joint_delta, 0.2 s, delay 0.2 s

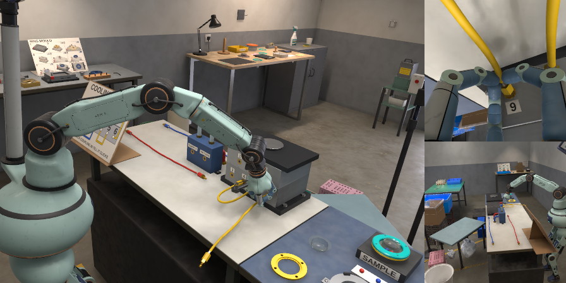R joints 43 57 62 26 45 -97, 547 -448 899, 34 1 -94, 74 61 27, 2, tips 0 -2 133, 12 11 133, -8 4 131. Torso joints 298. Base. Camera -358 -1105 1612, 63 66 -40, 74 -67 7

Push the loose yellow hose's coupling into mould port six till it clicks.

R501497507502496498510t500518483i477484478m519491480 B500500500
